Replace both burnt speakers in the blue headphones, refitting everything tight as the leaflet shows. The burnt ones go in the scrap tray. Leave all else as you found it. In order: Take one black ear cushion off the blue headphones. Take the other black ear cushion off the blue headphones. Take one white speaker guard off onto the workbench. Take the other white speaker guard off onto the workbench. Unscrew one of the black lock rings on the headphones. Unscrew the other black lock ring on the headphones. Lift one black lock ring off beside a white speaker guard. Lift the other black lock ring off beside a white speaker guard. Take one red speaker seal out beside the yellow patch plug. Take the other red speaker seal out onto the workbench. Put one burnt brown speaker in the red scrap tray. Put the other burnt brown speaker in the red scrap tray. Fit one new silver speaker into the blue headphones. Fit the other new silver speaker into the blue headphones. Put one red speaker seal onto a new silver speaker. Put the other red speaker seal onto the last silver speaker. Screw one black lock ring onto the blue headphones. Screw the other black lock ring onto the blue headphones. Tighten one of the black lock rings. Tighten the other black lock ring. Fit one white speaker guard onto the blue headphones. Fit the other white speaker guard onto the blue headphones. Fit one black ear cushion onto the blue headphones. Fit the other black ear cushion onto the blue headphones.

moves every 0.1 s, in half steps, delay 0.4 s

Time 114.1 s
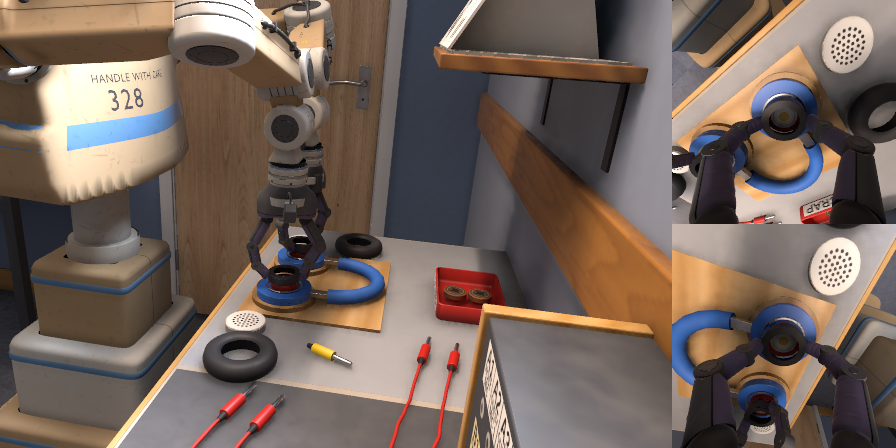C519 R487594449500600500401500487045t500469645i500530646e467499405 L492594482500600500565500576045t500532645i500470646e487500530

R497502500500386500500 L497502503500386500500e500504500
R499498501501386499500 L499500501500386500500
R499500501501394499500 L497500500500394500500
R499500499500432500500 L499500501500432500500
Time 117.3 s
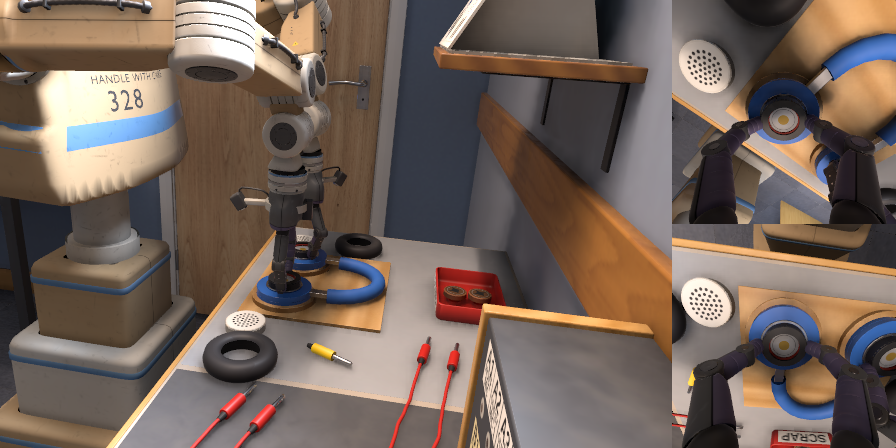C519 R487596449500600501518499598045t500469645i500531646e467504404 L492596482500600500552500415045t500531645i500470646e484491524

R497498497500568500500t500497500i500503500 L499498501500568500500t500503500i500497500
R499500499500520500500t500496500i500503500 L497498500500520500500t500503500i500496500
R499498499500460500500 L497498500501460499500i500498500
R497496500500414500500 L497498500499412499500
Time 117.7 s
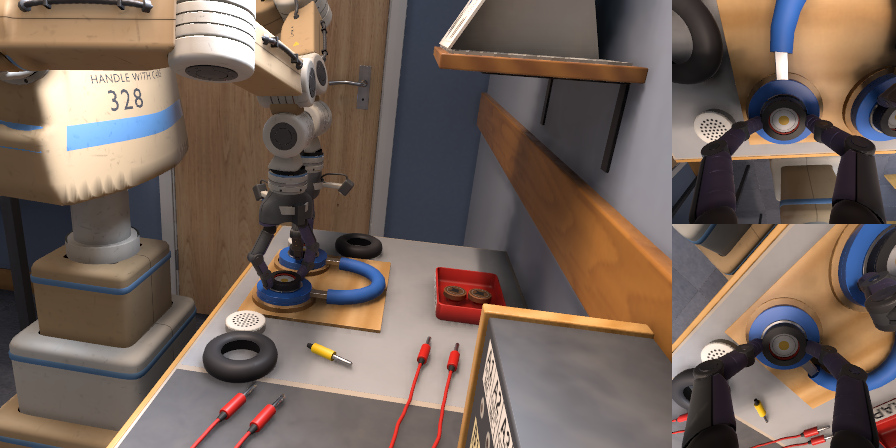C519 R487596449500600500584500555047t500468645i500532646e467504405 L492596483500600500474500403047t500532645i500469646e484491525

R497496500500390500500i500501500 L497496500499388499500i500498500
R499498501500386500500 L499496501500386500500
R499496501500384500500 L499498501500386500500t500501501
R497496500499386499500 L497498500500386500500
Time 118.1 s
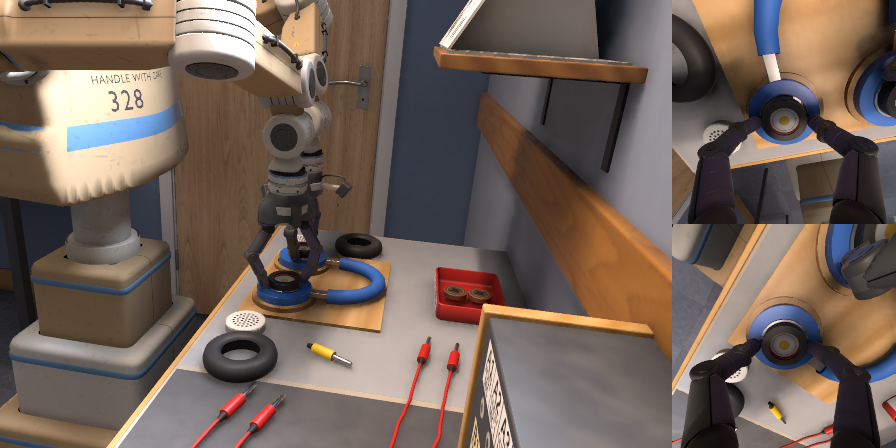C519 R487597448500600500584500554054t500465645i500535646e467503404 L492597483500600501474501404053t500535645i500465646e484492525

R497496500499384499500t500499501e498476514 L497498500500384500500
R497498500500386500500 L497498500500388500500e503516503
R497498500500384500500i500501501 L499498501500384500500
R497498500500388500500e495476517 L497498500500386500500
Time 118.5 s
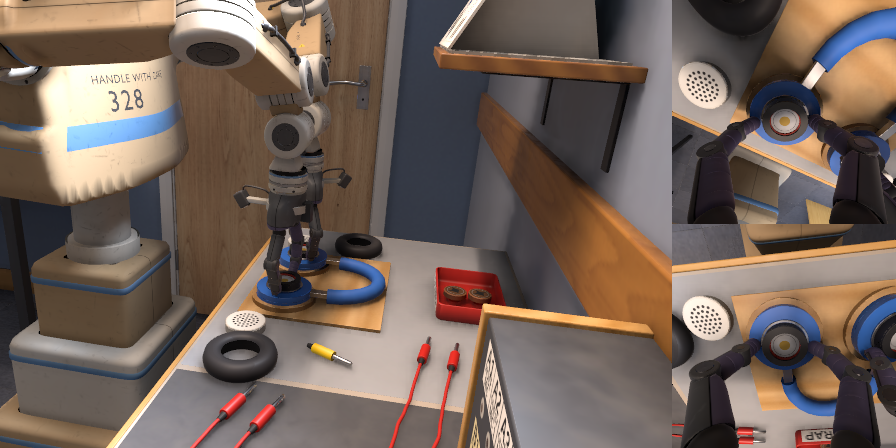C519 R487596448500600500518500598055t500464645i500536646e467499406 L492596483500600500552500415056t500536646i500464646e486497528

R497496500500386500500 L499496501500384500500
R499496501500388500500e496484513 L497496500500388500500e500510500
R499496499500384500500e500498503 L497498500500386500500e498496496
R499498499500386500500e501506499 L497498500500386500500e497492492
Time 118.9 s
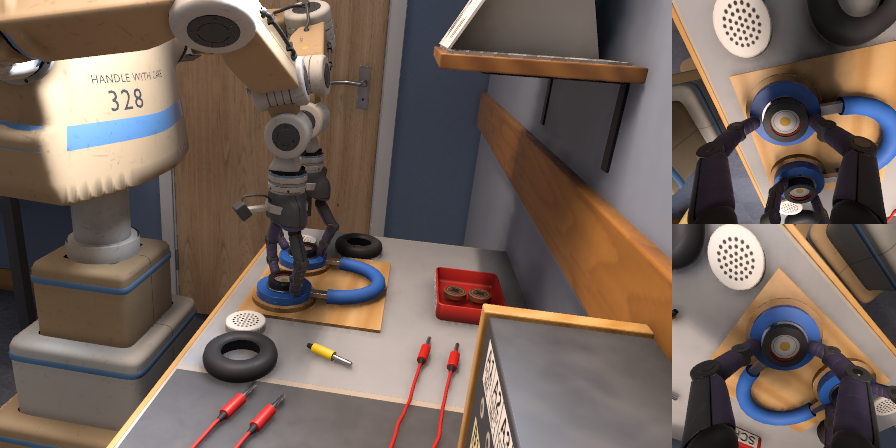C519 R487597449500600500440500580056t500463646i500536646e466494409 L492596483500600500598500481056t500537646i500464646e488501530

R499498499500386500500 L497498500500386500500
R497498500500388500500e501506501 L497496500500388500500e500502500
R497496500500384500500e501508496 L499496501500386500500e500500494
R497498500501386499500 L499496501500386500500e499498499
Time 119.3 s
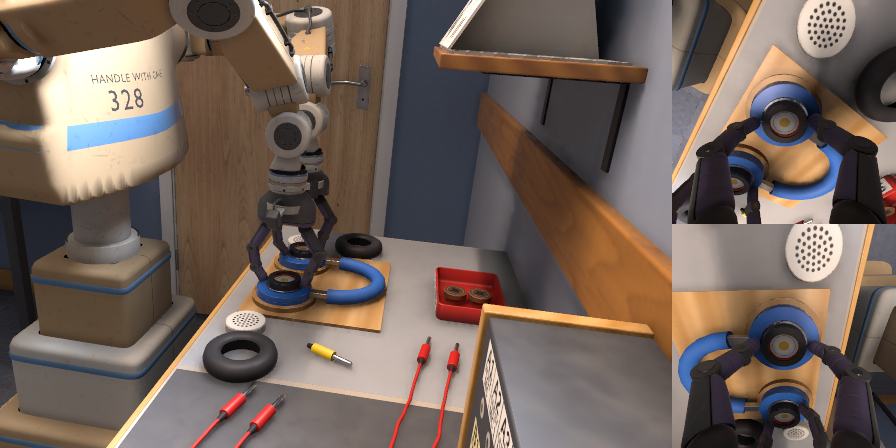C519 R487596449500600500401500511057t500463646i500537647e466491411 L492596483500600500581500558056t500537646i500464646e488503531

R499498501501386499500e500500500 L497498500500386500500e500504497
R497496500499386499500e501504501 L497498500500384500500e499502499
R500496500500386500500e503508497 L497498500500386500500e500502497
R497498500500392500500t500505500i500495500 L499498501500392500500t500495500i500505500
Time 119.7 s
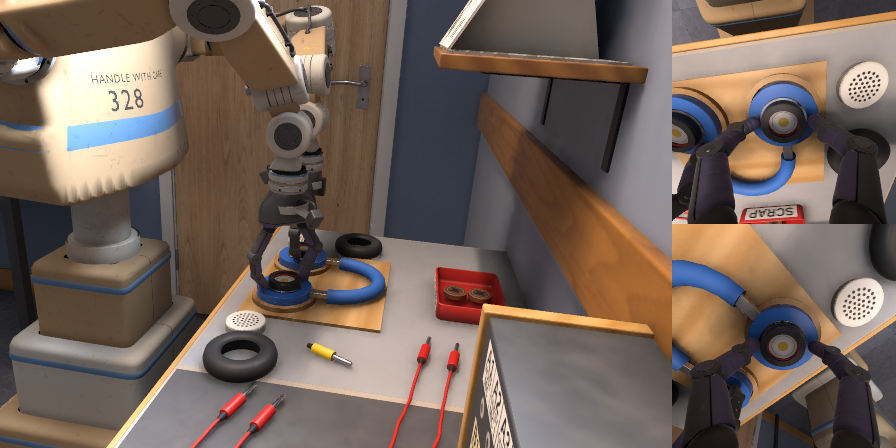C519 R487596448499600500423500436057t500463646i500537647e466491411 L492596483500600500514500599056t500537646i500464646e488503530

R497498500500430500500e500500503 L499498501499430499500
R497500500500472500500t500505500i500494500 L499500501500472500500t500495500
Rt500499500i500494500 L497498500500496500500t500499500i500500501
Rt500512497i500481495 Lt500487497i500519496
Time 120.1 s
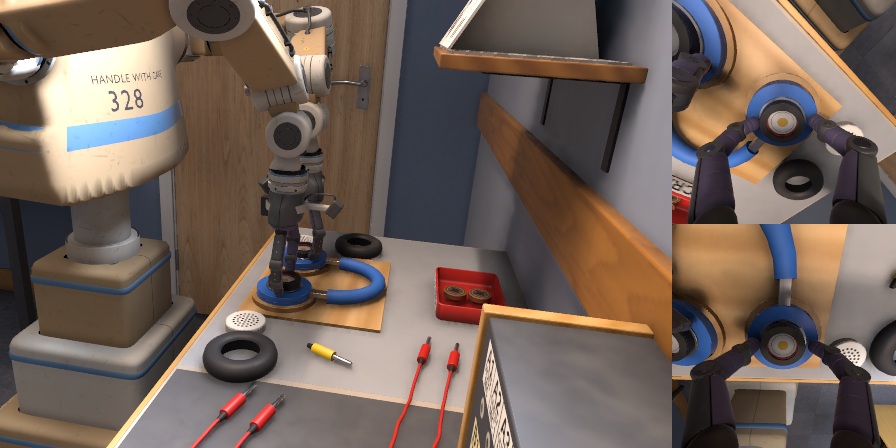C519 R487596449500600500494500400057t500463646i500537647e466491411 L492596483500600501438500578056t500537646i500464646e488503530

Rt500526492i500464486 Lt500474492i500537487
Rt500537485i500452475 Lt500465486i500549476
Rt500535486i500454477 Li500547477
Ri500455478 Lt500466486i500547477
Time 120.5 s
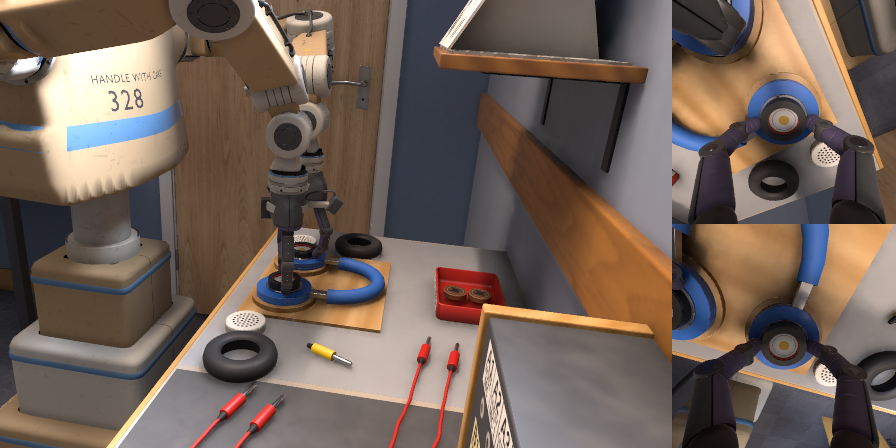C519 R487596449500600500516500401050t500466646i500532647e466491411 L492596483500600500422500563050t500533646i500466647e488505531

R497498500501508499500t500532488i500457480 L499498501500508500500t500468487i500545479
R497498500501546499500t500531488i500458481 L499498501500546500500t500469488i500544480
R497498500500586500500t500530489i500458482 L497498500500586500500i500544481e496482493
R499498499501610501500i500459482 L496498499500610500500t500470489
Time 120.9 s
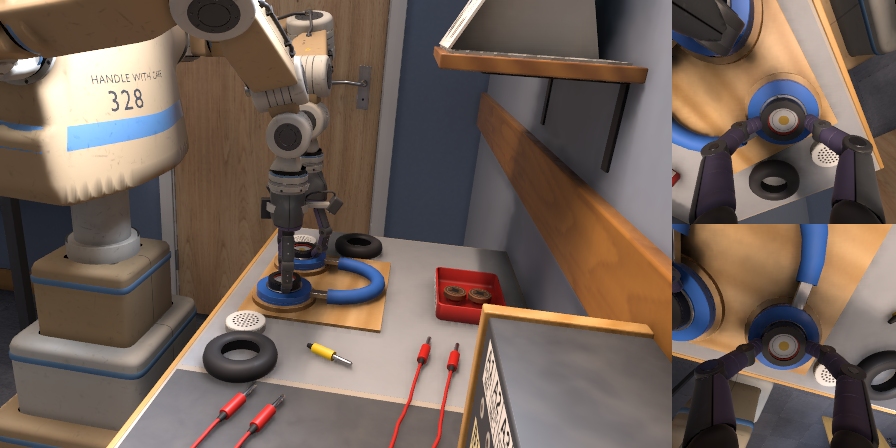C519 R487597449500600500515500401045t500469646i500530646e466491412 L492596483500600500422500563045t500530646i500469646e488505531

R499498499503614500500 L497498500501614501500i500543481
R500498500501616499500 L497498500501616501500e492474485
R499498501501614499500 L496498502501614499500
R499498501501614499500 L497498503501614499500
